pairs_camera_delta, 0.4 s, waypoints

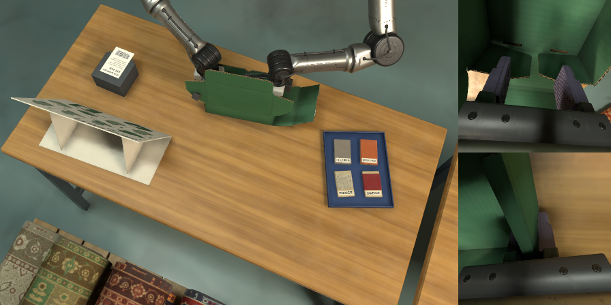R -61 -234 1632, 7 40 91, -97 -18 15, 13. L 158 -198 1565, 1 40 92, 24 -89 38, 59. Base. Camera 1449, -1 -39 -92

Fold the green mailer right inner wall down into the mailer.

R: position x=-3 y=-1 z=+0 rotation rx=+0.6 ry=-2.9 rz=+1.2 grip=-12 | L: position x=+1 y=+2 z=+8 rotation rx=+0.5 ry=+0.0 rz=-0.2 grip=+1
